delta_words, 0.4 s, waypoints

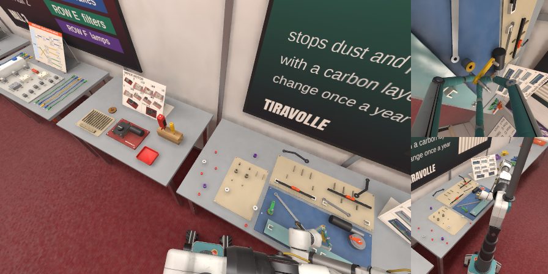R 622 1101 90, 76 65 4, 65 -76 5, 10, tips 0 -18 198, 7 4 199, -7 4 199. Base. Camera 1179, -1 83 55, 100 1 0

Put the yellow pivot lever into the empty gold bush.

R away 2 tipaway 0 open 1t500515495i479489490m521486489 B500500500
